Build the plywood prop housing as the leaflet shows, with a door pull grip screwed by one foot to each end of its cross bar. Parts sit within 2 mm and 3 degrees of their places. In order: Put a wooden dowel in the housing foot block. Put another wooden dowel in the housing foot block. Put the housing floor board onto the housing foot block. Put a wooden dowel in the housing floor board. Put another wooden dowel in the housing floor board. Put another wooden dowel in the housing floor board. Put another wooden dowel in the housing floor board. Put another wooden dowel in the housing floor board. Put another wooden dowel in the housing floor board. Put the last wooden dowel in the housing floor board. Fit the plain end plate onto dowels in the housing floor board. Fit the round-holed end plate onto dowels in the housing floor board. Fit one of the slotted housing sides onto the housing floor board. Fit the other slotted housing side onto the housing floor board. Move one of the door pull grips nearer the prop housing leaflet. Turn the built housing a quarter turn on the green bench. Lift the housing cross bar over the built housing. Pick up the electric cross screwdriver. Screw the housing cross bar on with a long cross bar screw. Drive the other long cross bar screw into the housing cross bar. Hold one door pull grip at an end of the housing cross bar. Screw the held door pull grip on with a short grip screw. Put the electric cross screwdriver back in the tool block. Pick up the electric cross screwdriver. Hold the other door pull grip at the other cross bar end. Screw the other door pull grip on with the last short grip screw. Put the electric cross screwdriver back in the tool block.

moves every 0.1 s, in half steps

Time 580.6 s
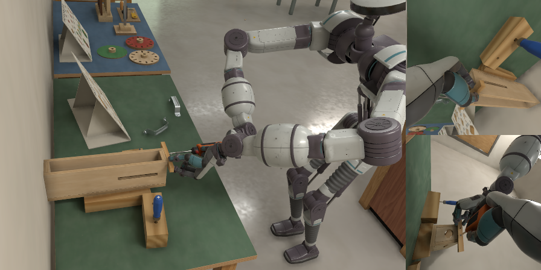C536 R530727532405508471522450416036t521530653i531585655m506587654e561672667 L501727510403510523489401496005t522459653i524424655m509444579e646646463

hold
hold
hold
hold
Rt505537487i498473491
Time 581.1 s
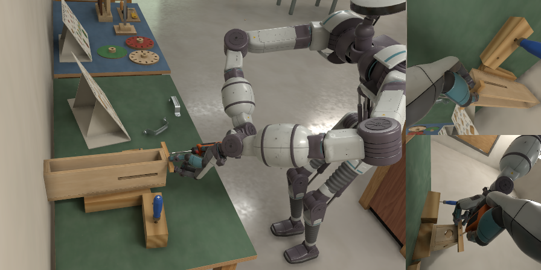C536 R530727532405508471522450416036t521530653i531585655m506587654e561672667 L501727510403510523489401496005t522459653i524424655m509444579e646646463

hold
hold
hold
hold
hold
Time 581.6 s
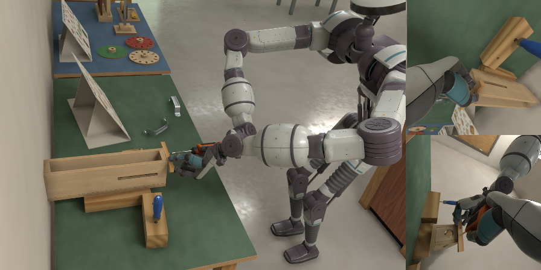C536 R530727532405508471522450416035t521530653i530585655m506587654e561672667 L501727510403510523489401496005t522459653i524424655m509444579e646646463

hold
Lt505480493
hold
hold
hold
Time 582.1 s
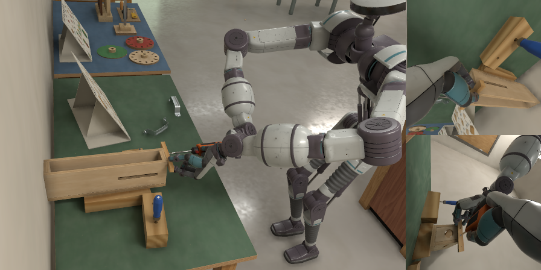C536 R530727532405508471522450416035t521530653i530585655m506587654e561672667 L501727510403510523489401496005t522459652i524424655m509444579e646646463

hold
hold
hold
hold
hold
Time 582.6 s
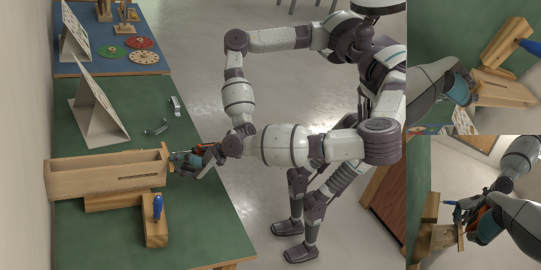C536 R530727532405508471522450416035t521530653i530585655m506587654e561672667 L501727510403510523489401496005t522459652i524424655m509444579e646646463

hold
hold
hold
hold
hold
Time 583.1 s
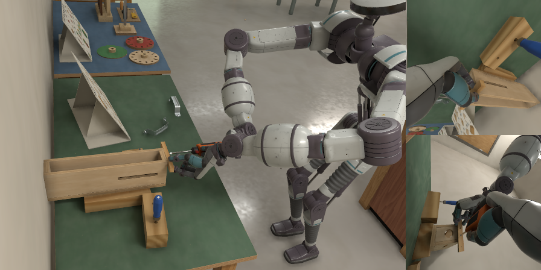C536 R530727532405508471522450416035t521530653i530585655m506587654e561672667 L501727510403510523489401496005t522459652i524424655m509444579e646646463

hold
hold
hold
hold
hold
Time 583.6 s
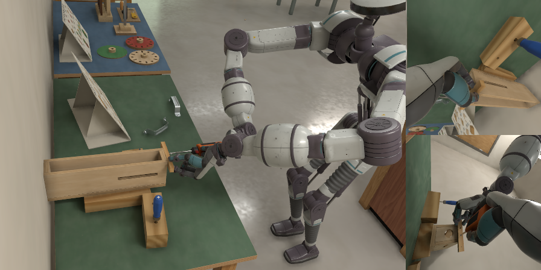C536 R530727532405508471522450416035t521530653i530585655m506587654e561672667 L501727510403510523489401496005t522459652i524424655m509444579e646646463

hold
hold
hold
hold
hold
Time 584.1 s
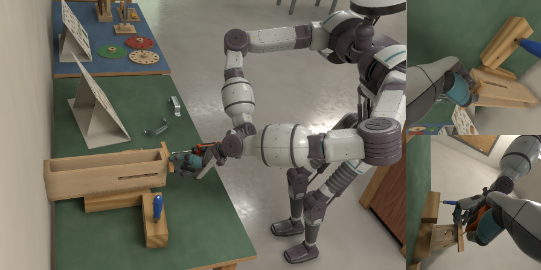C536 R530727532405508471522450416035t521530653i530585655m506587654e561672667 L501727510403510523489401496005t522459652i524424655m509444579e646646463

hold
hold
hold
hold
hold
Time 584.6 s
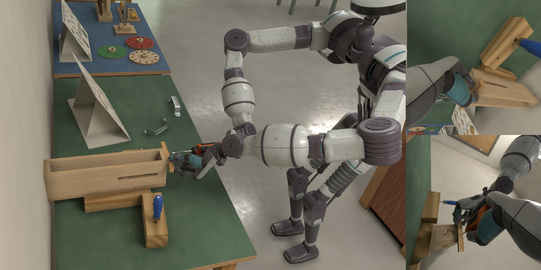C536 R530727532405508471522450416035t521530653i530585655m506587654e561672667 L501727510403510523489401496005t522459652i524424655m509444579e646646463

hold
hold
hold
hold
hold
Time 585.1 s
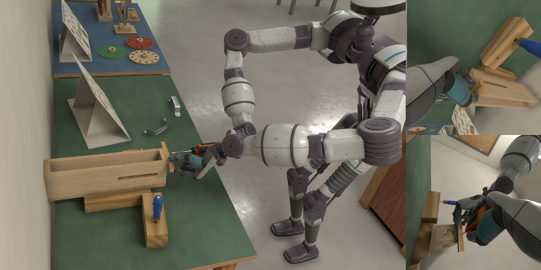C536 R530727532405508471522450416035t521530653i530585655m506587654e561672667 L501727510403510523489401496005t522459652i524424655m509444579e646646463

hold
Lt506480494
hold
hold
hold
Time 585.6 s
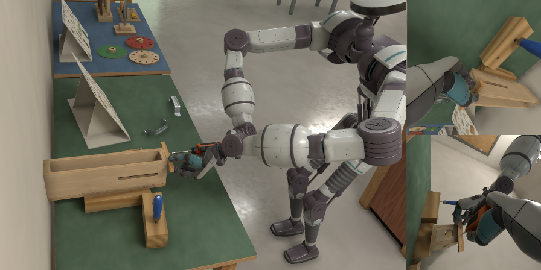C536 R530727532405508471522450416035t521530653i530585655m506587654e561672667 L501727510403510523489401496005t522460653i524424655m509444579e646646463

hold
hold
hold
hold
hold
